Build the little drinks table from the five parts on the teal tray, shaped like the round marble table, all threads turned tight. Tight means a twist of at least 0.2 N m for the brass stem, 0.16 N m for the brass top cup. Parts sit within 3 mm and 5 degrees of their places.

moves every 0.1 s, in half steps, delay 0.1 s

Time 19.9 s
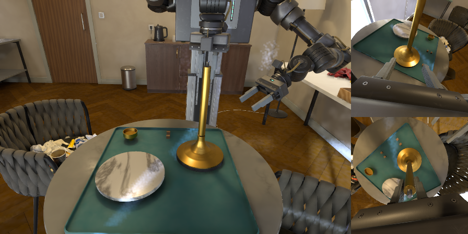C527 R528549414500600500593500462026e478458445 L567576424419555478474500597069e673544477

R500504500500550500500
R500504500500598500500e498508496
R498504501500624500500
R498504501500628500500e496508497
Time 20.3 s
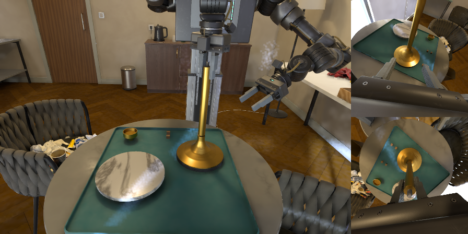C527 R528549414500600500560500420026e478460444 L567576424419555478474500597069e673544477

R498504501500628500500e496504500
R496504502500630500500e498500501
R496504502500630500500e496502500
R496504502500628500500e498498501
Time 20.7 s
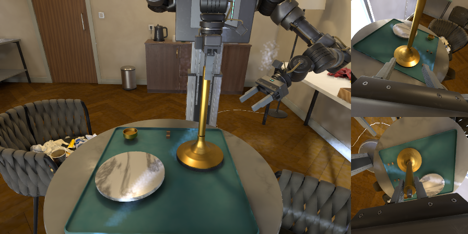C527 R528549413500600500486500401026e478460444 L567577424419555478474500597069e673544477

R497504504500630500500
R497504504500630500500e497504499
R497504504500628500500e496502500
R498504505500626500500e498498501
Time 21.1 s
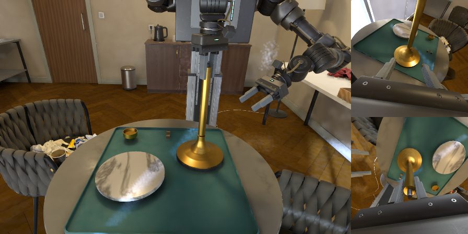C527 R528549413500600500414500449026e478461444 L567577424419555478474500597069e673544477

R498504505500628500500e496508497
R498504505500628500500e497502499
R501504506500630500500e500500500
R501504506500628500500e500500500
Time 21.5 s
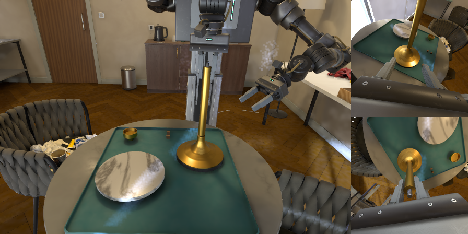C527 R527549413500600500406500535026e478461444 L567577424419555478474500597069e673544477

R501504506500628500500e499506498
R503504505502628499500e497504499
R503504505502630499500e500500500
R502504504500628500500e499506498
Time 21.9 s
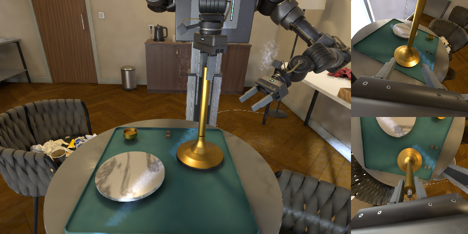C527 R527550413500600500470500595026e478460444 L567577424419555478474500597069e673544477

R502504504500626500500e500502500
R504504503500630500500e500502500
R504504503500630500500e501496502
R503504501500614500510
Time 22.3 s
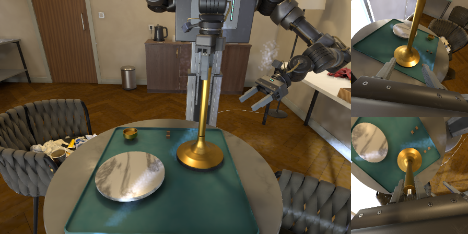C527 R527550413500600500555500584026e478460444 L567576424419555478474500597069e673544477

R503504501500530500507
R503504501500438500500e504486504
R503504501500386500500
R500500500500374500500
